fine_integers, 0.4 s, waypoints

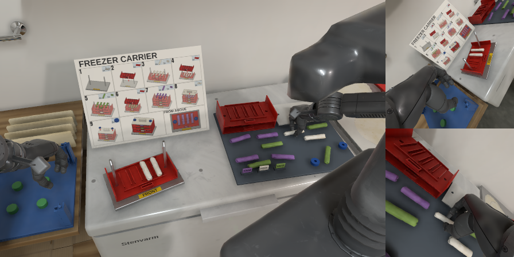R 414 -484 24, 0 0 -100, 94 -34 0, 4, tips 15 33 124, 16 58 125, 6 44 67, -10 40 59, -21 40 54. L 514 281 193, 0 0 -100, -68 73 0, 31, tips 15 -24 124, 23 -70 125, 6 -70 125, -10 -40 66, -21 -39 60. Base. Camera -43 246 782, 61 -39 -69, -54 -84 0
41378,-48367,2365,25688,18058,-23,355,1523,3265,12415,1577,5847,12519,630,4394,6673,-960,3982,5898,-2132,3993,5368,51388,28061,19316,-11545,29202,-68,3115,1525,-2386,12404,2323,-6967,12485,598,-7036,12485,-958,-4045,6634,-2118,-3941,6006,0,0,0

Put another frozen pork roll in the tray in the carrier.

41592,-47630,5130,25497,18347,-30,0,1595,4062,12224,1687,5111,12294,632,4447,6351,-961,4081,5745,-2135,4108,5176,51403,28059,19311,-11548,29207,-72,3147,1537,-2353,12410,2321,-6987,12489,596,-7049,12486,-960,-4042,6552,-2101,-3943,6019,-8,18,2
